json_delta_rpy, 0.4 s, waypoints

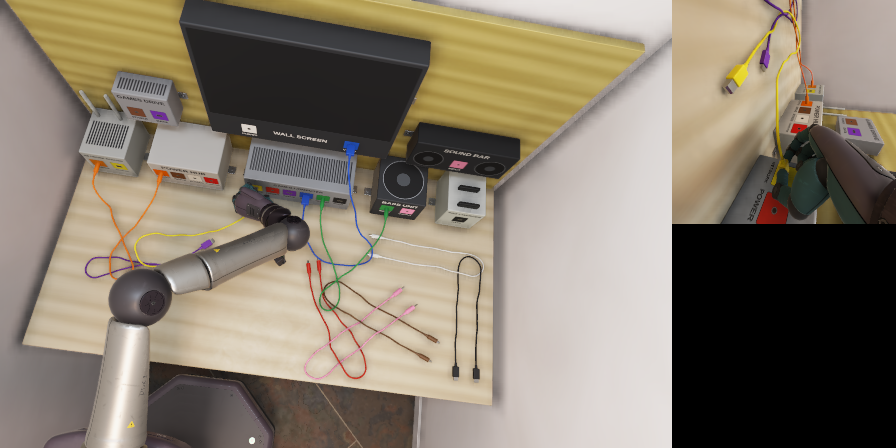R 740 -113 58, 75 4 -66, -6 100 0, 3, tips 18 34 106, 18 59 108, 7 45 62, -11 43 56, -22 42 50. Base. Camera 310 -265 1158, 33 -6 -94, 12 -99 11

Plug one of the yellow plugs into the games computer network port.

{"arm": {"position": {"x": 4.0, "y": 0.2, "z": 0.0}, "grip": 0.00, "thumb": {"thumb_x": 0.1, "thumb_y": 9.9, "thumb_z": -5.1}, "index": {"index_x": 2.0, "index_y": -10.0, "index_z": -6.1}, "middle": {"middle_x": 0.0, "middle_y": 0.0, "middle_z": 1.0}, "ring": {"ring_x": 0.4, "ring_y": -0.5, "ring_z": 0.4}, "little": {"little_x": 0.4, "little_y": 0.0, "little_z": 0.0}}, "base": {"forward": 0.2, "left": 0.0, "turn_left": 0.0}}
